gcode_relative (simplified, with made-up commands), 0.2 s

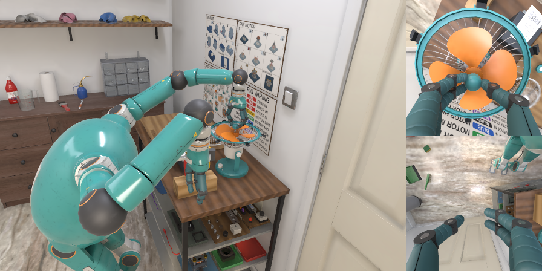R 361 -362 331, 1 0 -100, -17 99 0, 36, tips 0 -27 145, 12 26 147, -12 26 146. L 610 248 260, 0 1 -100, -72 70 1, 22, tips 0 20 145, 12 -19 146, -12 -21 146. Base. Camera 287 -989 821, 12 89 -44, 99 -12 3

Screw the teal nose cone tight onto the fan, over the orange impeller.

T2 G91 G1 X-0.6 Y-0.1 Z-5.2 A-0.3 B-0.2 C0.3 S7.6
